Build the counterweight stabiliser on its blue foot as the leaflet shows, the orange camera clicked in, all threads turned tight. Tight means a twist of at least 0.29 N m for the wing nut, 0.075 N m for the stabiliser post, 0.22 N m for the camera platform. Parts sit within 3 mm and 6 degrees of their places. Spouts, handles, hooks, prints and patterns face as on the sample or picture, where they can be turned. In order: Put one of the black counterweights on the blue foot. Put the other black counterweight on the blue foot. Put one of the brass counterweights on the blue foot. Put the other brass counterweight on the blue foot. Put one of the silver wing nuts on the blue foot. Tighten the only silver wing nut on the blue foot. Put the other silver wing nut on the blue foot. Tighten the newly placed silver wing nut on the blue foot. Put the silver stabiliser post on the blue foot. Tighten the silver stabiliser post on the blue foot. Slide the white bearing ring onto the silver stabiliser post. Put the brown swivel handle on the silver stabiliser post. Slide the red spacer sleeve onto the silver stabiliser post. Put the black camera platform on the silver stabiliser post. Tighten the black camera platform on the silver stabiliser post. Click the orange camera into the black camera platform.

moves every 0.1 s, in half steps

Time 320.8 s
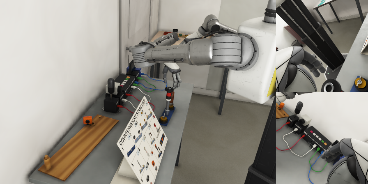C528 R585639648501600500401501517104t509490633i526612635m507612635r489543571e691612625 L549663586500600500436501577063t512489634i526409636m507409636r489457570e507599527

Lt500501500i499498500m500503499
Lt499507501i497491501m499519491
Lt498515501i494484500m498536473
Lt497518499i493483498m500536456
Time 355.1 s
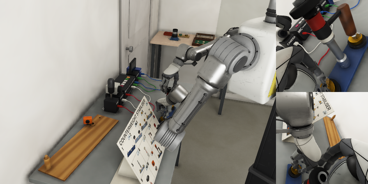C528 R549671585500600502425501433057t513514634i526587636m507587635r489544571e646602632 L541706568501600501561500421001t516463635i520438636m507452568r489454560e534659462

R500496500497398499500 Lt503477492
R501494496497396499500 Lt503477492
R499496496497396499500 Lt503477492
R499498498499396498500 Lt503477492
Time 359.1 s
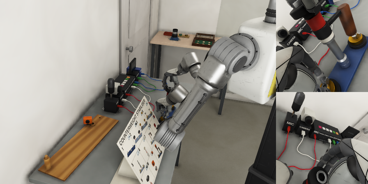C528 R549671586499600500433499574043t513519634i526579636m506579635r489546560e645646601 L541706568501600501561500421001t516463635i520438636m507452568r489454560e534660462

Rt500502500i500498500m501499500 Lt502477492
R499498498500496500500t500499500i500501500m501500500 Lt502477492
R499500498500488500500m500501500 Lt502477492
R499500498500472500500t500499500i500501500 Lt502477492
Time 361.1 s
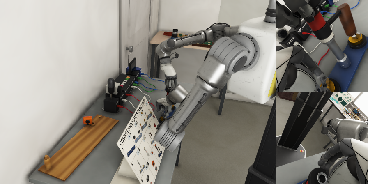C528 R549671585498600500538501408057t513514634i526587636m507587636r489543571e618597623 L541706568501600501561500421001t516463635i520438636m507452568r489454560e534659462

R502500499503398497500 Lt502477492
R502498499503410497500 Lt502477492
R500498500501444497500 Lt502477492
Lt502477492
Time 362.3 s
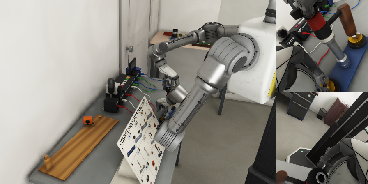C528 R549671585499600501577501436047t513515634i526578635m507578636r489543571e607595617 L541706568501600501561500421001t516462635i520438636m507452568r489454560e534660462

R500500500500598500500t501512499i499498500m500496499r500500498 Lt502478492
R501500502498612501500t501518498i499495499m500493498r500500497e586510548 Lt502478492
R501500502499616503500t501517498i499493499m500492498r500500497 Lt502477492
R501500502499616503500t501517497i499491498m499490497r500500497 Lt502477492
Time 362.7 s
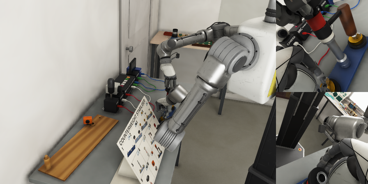C528 R549671585500600502512502401044t513518634i525578635m507578636r489543568e624597626 L541706568501600501561500421001t516463635i520438636m507452568r489454560e534659462

R501500502499612503500t501517497r500500497e600502538 Lt502477492
R501500502499610503500t501517497r500500497 Lt502477492
R503500501499606503500t500516497r500501497e588530514 Lt502478492
R502500499497604503500t500516497r500501497e593588490 Lt502478492
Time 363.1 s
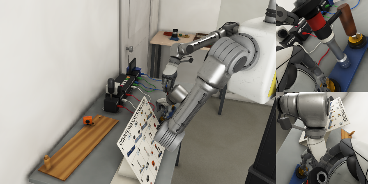C528 R549671585501600502445502416043t513519634i525578635m506578636r489544565e642599632 L541706568501600501561500421001t516462635i520438636m507452568r489454560e534660462

R503500501497608505500t500516497m500489497r500501497 Lt502477492
R503500501499612504500t500516497e564634444 Lt502477492
R502500499501614502500t500515498r500501498 Lt502477492
R500500500501614502500t499515497 Lt502477492
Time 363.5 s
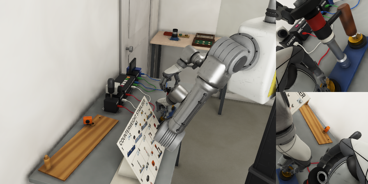C528 R549671585500600500402500478043t513519634i525578635m506578636r489545562e655624622 L541706568501600501561500421001t516463635i520438636m507452568r489454560e534659462

R501500502503614501500t499515497r500502499 Lt502477492
R503500501503616501500t499515497 Lt502477492
R503500501502612499500t499515498e437576407 Lt502477492
R502498499502574499500t499515498 Lt502477492
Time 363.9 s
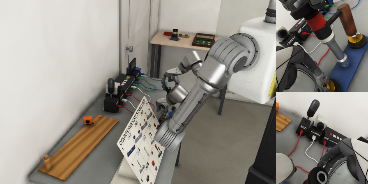C528 R549671586499600499423500564043t513519634i525578635m507578636r489547560e648644603 L541706568501600501561500421001t516462635i520438636m507452568r489454560e534659462

R502498499504530499500t499515498 Lt502478492
R504500499502506499500t499516497 Lt502477492
Rt499516497 Lt502477492
R502498499t499513498i500493498m500491497 Lt502477492
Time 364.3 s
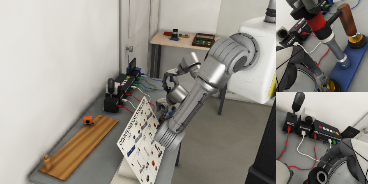C528 R549671586499600500433499574043t513519634i526578635m507578636r489547560e645646600 L541706568501600501561500421001t516463635i520438636m507452568r489454560e534659462

Rt499504499i500497499m500497499 Lt502477492
R502498499502498499500t500499500i499500500m499500500 Lt502477492
R502498499502492499500i499500500m500501500 Lt502477492
R502500499500480500500t500499500i500501500 Lt502477492
R500500500500450500500t500499500m500501500 Lt502478492
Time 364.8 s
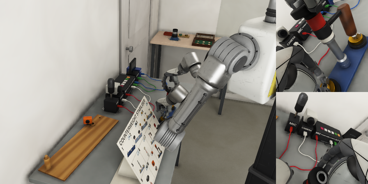C528 R549671586499600500428499569047t513517634i525580635m506580636r489547560e646645602 L541706568501600501561500421001t516462635i520438636m507452568r489454560e534659462

R499500498499420498500t500497500i500502500m500502500 Lt502478492
R499498498500402500500t499495500i500507500m500507499r500499503e548424586 Lt502478492
R500498500500396500500t499497500i500506500m500508499r500499505 Lt502478492
R500498500498396501500t500499500m500505499r500499506 Lt502478492
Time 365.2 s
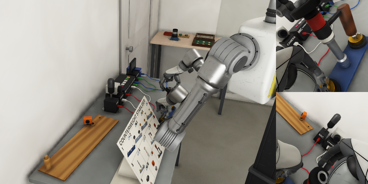C528 R549671585500600502401500512057t512513634i526586635m506587635r489546563e654631617 L541706568501600501561500421001t516463635i520438636m507452568r489454560e534660462

R500498500498398501500t500501500m500501500r500499506 Lt502477492
R500498500498398501500r500498505 Lt502477492
R500496500497398499500t500501500r500498504 Lt502477492
R501496502497398499500e430394532 Lt502477492
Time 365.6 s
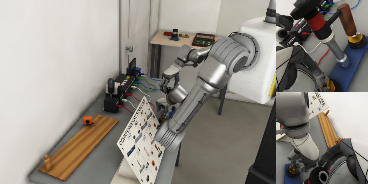C528 R549672585500600502414501450057t513514634i526587635m506588635r489544569e649607630 L541706568501600501561500421001t516463635i520438636m507452568r489454560e534659462

R498496501497398499500 Lt502477492
R499496496497398499500 Lt502477492
R499496496497398499500 Lt502477492
R501496497499396498500 Lt502477492
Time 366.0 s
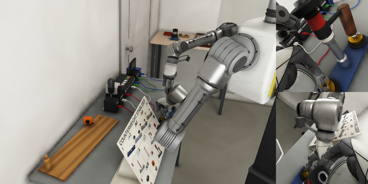C528 R549671585499600501478501403057t513514634i526587635m506588635r489543571e633598630 L541706568501600501561500421001t516463635i520438636m507452568r489454560e534660462

R501498497499396498500 Lt502477492
R499496498501396497500 Lt502477492
R499498498501396497500e405486452 Lt502477492
R500498500501396497500 Lt502477492
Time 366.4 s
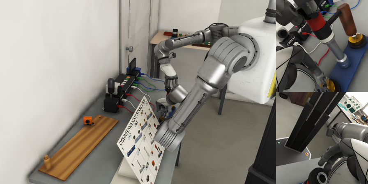C528 R549671585498600500550501413057t513514634i526587635m506588635r489543571e615597622 L541706568501600501561500421001t516463635i520438636m507452568r489454560e534660462

R500498500503402497500 Lt502477492
R500498500503434497500 Lt502477492
R502500499501472497500 Lt502477492
Lt502478492
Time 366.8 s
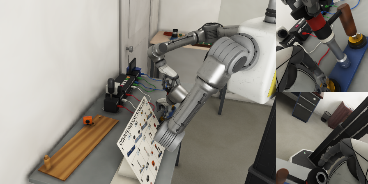C528 R549671585499600500584501446057t513514634i526587635m506588635r489543571e606596616 L541706568501600501561500421001t516462635i520438636m507452568r489454560e534659462

Lt502478492
Rt500501500i500499500m500499500 Lt502477492
R500498500t501505500i500495500m500495500 Lt502477492
R500498500500504500500t501508500i500492500m500492500 Lt502477492
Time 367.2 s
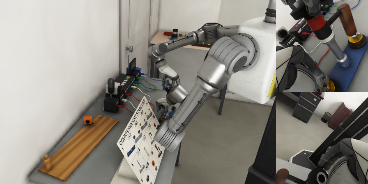C528 R550671585499600500584500446056t513514634i526586635m506587635r489543571e605596615 L541706568501600501561500421001t516463635i520438636m507452568r489454560e534659462

R500498500500514500500t500500501i500490500m500490500 Lt502478492
R502500499500526500500t500499500i500495500m500495500e509496510 Lt502477492
R502500499500558500500i500496500m500495500 Lt502477492
R500500500501592502500t501508499i500499500m500499499 Lt502477492
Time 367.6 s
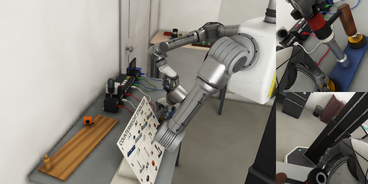C528 R549671585500600501576501435047t513515634i526578635m506578635r489543571e609595618 L541706568501600501561500421001t516462635i520438636m507452568r489454560e534660462

R499500503499610503500t501514498i499497499m500497498r500500497 Lt502478492
R501500502498614501500t502519498i499495499m500495498e595512548 Lt502478492
R500500500498614501500t501516497i499493498m500493498r500500497 Lt502477492
R500500500499616503500t501517497i499491498m500491498r500500497 Lt502477492
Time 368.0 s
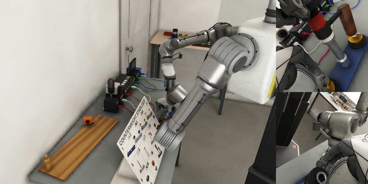C528 R549671585500600502498502400043t513518634i526578635m506578635r489543568e627598627 L541706568501600501561500421001t516463635i520438636m507452568r489454560e534660462

R501500502499614503500t501516497r500500497 Lt502477492
R503500501497610503500t501516498r500500497e592520519 Lt502477492
R502500499497608503500t501516498r500501497e589564497 Lt502478492
R502500499499608504500t501516498r500501497 Lt502478492
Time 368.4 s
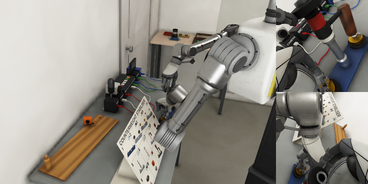C528 R549671585501600501427501432043t513519634i526578635m506578635r489544564e646603631 L541706568501600501561500421001t516463635i520438636m507452568r489454560e534660462

R502500499499610504500t501516498r500501497e567626452 Lt502477492
R502500499501612504500t501516498r500501498 Lt502477492
R500500500501616502500t501516497 Lt502477492
R500500500501616502500t501515497r500502499 Lt502477492
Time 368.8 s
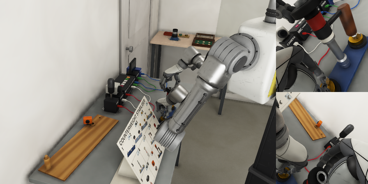C528 R549671586500600500400500504043t513519634i526578635m506578635r489545561e655628619 L541706568501600501561500421001t516463635i520438636m507452568r489454560e534660462

R500500500501616502500t500515497 Lt502477492
R502500499503614501500t500515497e438574415 Lt502478492
R502498499502584499500t500515497 Lt502478492
R501498497504540499500t500515497 Lt502478492
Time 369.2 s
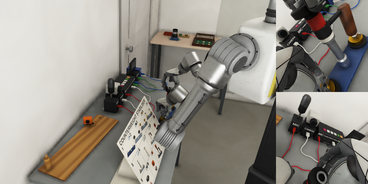C528 R549671586499600499429500571043t513519634i526578635m506578635r489547560e646644603 L541706568501600501561500421001t516463635i520438636m507452568r489454560e534660462

Rt500515497 Lt502477492
R502498499t500515497 Lt502477492
Rt500513498m500491497 Lt502477492
Rt500506499i499496499m500496499 Lt502477492
R500498500500498500500t500500501i500501500m500501500 Lt502477492
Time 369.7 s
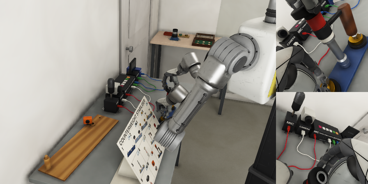C528 R549671586499600500433499574043t513519634i526578635m507578635r489547560e644645602 L541706568501600501561500421001t516463635i520438636m507452568r489454560e534660462

R500498500500492500500t500499500e506490511 Lt502477492
R502500499500484500500i500501500m500501500e510486518 Lt502477492
R499500498500458500500t500499500 Lt502478492
R499500498500424500500t500498500i500502500m500502500 Lt502478492
